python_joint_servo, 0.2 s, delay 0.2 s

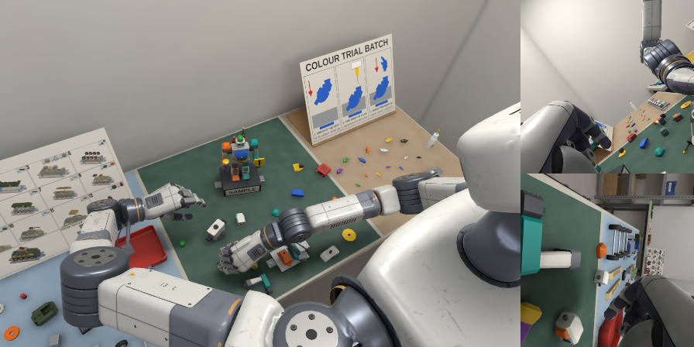R joints 37 15 -82 93 34 -26 -58, 424 172 56, 66 38 -65, -50 87 0, 30, tips 15 15 125, 15 78 126, 7 43 74, -10 40 66, -21 39 60. L joints 73 41 -117 52 8 81 51, 540 206 150, -6 -68 -73, 11 72 -68, 25, tips 15 -19 124, 15 -74 126, 7 -44 74, -10 -40 66, -22 -39 60. Torso joints 804. Base. Camera 40 340 960, 51 -34 -79, -50 -87 5
right.servo_j([0.639, 0.261, -1.439, 1.620, 0.602, -0.458, -1.015])
right.gripper.move(0.030)
right.move_thumb(0.015, 0.015, 0.125)
right.move_index(0.015, 0.078, 0.126)
right.move_middle(0.007, 0.043, 0.074)
right.move_ring(-0.010, 0.040, 0.066)
right.move_little(-0.021, 0.039, 0.060)
left.servo_j([1.267, 0.718, -2.034, 0.915, 0.134, 1.422, 0.893])
left.gripper.move(0.025)
left.move_thumb(0.015, -0.019, 0.124)
left.move_index(0.015, -0.074, 0.126)
left.move_middle(0.007, -0.044, 0.074)
left.move_ring(-0.010, -0.040, 0.066)
left.move_little(-0.022, -0.039, 0.060)
torso.move(0.804)
base.move(0.000, 0.000, 0.000)

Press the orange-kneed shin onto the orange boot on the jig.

right.servo_j([0.632, 0.260, -1.439, 1.606, 0.598, -0.445, -1.018])
right.gripper.move(0.031)
right.move_index(0.014, 0.078, 0.125)
right.move_middle(0.007, 0.044, 0.073)
left.servo_j([1.243, 0.657, -2.028, 0.795, 0.142, 1.531, 0.919])
left.gripper.move(0.024)
left.move_thumb(0.015, -0.020, 0.124)
left.move_little(-0.021, -0.039, 0.059)
